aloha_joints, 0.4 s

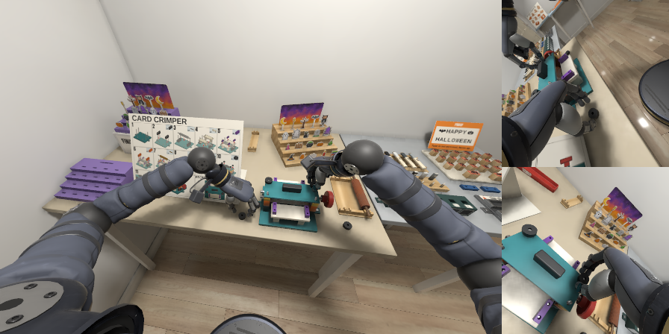R joints 61 32 -53 113 45 -91 45, 543 -89 112, 0 0 -100, 96 28 0, 19, tips 18 29 124, 23 63 125, 7 64 125, -10 42 56, -22 41 51. L joints 44 48 -46 116 85 -75 -30, 431 128 40, 0 0 -100, -11 99 0, 36, tips 15 -21 125, 24 -72 125, 6 -73 125, -10 -40 66, -22 -40 59. Torso joints 654. Base. Camera 131 20 522, 72 18 -67, 25 -97 0
[0.774, 0.839, -0.804, 2.033, 1.481, -1.317, -0.525, 0.38, 0.015, -0.021, 0.125, 0.024, -0.072, 0.125, 0.006, -0.073, 0.125, -0.010, -0.040, 0.066, -0.022, -0.040, 0.059, 1.061, 0.562, -0.933, 1.965, 0.782, -1.593, 0.783, 0.20, 0.018, 0.029, 0.124, 0.023, 0.063, 0.125, 0.007, 0.064, 0.125, -0.010, 0.042, 0.056, -0.022, 0.041, 0.051, 0.654, 0.000, 0.000, 0.000]

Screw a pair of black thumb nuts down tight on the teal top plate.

[0.774, 0.839, -0.803, 2.033, 1.482, -1.317, -0.525, 0.38, 0.015, -0.022, 0.124, 0.024, -0.072, 0.125, 0.006, -0.073, 0.125, -0.010, -0.040, 0.066, -0.021, -0.039, 0.059, 1.072, 0.562, -0.926, 1.964, 0.791, -1.604, 0.781, 0.35, 0.016, 0.022, 0.124, 0.023, 0.070, 0.126, 0.007, 0.072, 0.125, -0.010, 0.040, 0.061, -0.022, 0.040, 0.054, 0.654, 0.000, 0.000, 0.000]
